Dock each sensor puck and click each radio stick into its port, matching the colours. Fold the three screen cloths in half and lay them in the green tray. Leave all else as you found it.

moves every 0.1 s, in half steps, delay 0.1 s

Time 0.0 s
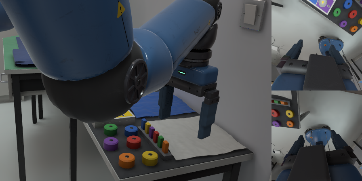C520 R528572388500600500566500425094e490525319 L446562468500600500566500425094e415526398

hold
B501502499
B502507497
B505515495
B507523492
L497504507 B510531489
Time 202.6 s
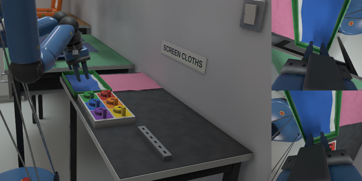C520 R451606559523597510589475538029e418573477 L434606600523597510411525462035e350569557

R572494531497500507508 L573494533497500507505
R577496533497500507500 L577496533497500507500
R577500533497500507504 L577500533496500509504
R577502533497500507500 L577504533496500509500
R575504532496500509505 L577506533496500509505
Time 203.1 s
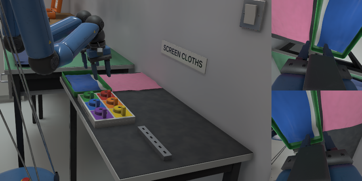C520 R472606567516599507591483539048e427570493 L454606609515599506409517462048e375574570

R575506532496500509500 L578506531496500509500
R575506532496500509504 L578506531496500509504
R575506532497500507500 L575506532497500507500
R572506531497500507504 L572506531497500507503
R564504528497500507500 L564504528497500507500
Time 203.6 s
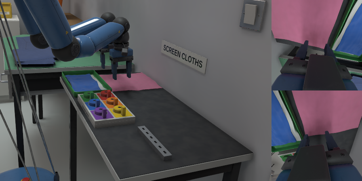C520 R493608576507600503592493539061e442562508 L475608618507600502408507461061e399569582

R557504524498500506500 L557502524498500506500
R546504520498500506500 L549502519498500506500
R537502516498500504503 L539502515498500504504
R529500513499500502500 L529502513499500502500
R520500509499500502500 L518500508499500502500
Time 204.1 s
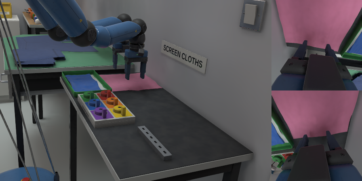C520 R506609582501600500592499539064e455550519 L489609624501600500408501461064e416561590

L509500504
hold
hold
hold
R502514501 L500514500
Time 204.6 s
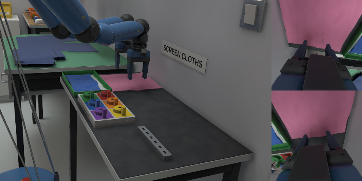C520 R508609583500600500592500539064e457547521 L491609625500600500408500461064e419559591

R503530503 L501528503
R503536503 L501538503
R502538501 L501538503
R500532500 L500532500
R500522500 L498524499
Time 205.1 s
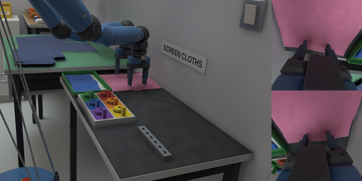C520 R508618583500600499592500539064e458545522 L492618625500600500408500461064e419559591

R500516500 L499516497
R498512499 L500512500
R498510499 L500508500
R500508500 L500508500
R500508500 L500508500
